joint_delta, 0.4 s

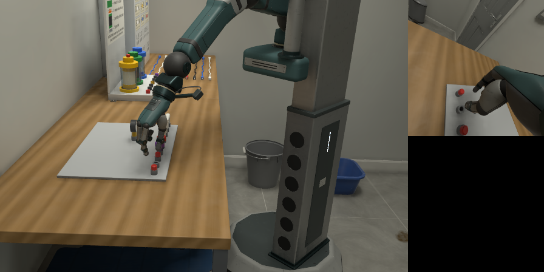R joints -95 67 60 16 0, -19 741 72, 0 -1 -100, -9 100 -1, 16, tips 15 25 124, 15 69 126, 6 44 74. Torso joints 727. Base. Camera -828 1379 518, 65 -67 -37, -71 -70 3

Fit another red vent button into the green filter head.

R485539435523504501t500500500i501500500m500500500 B500500500
